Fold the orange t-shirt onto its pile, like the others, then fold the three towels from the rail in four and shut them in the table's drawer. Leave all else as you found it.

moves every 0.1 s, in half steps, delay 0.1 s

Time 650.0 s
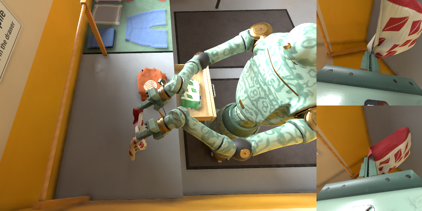C566 R474700338419552472553585503002e554702409 L474705304419553475555584501004e583695290

hold
hold
hold
hold
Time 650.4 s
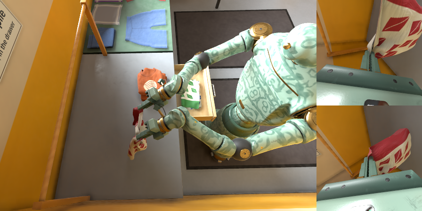C566 R474700338419552472553585503002e554702409 L474705304419553475555584501004e583695290

hold
hold
hold
hold
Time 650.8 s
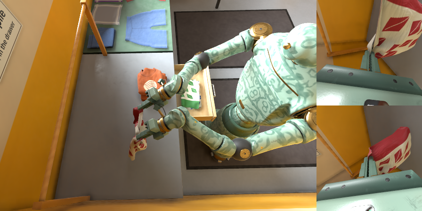C566 R474700338419552472553585503002e554702409 L474705304419553475555584501004e583695290

hold
hold
hold
hold
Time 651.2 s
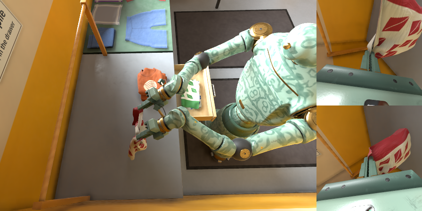C566 R474700338419552472553585503002e554702409 L474705304419553475555584501004e583695290

hold
hold
hold
hold
R496512500 L494512499
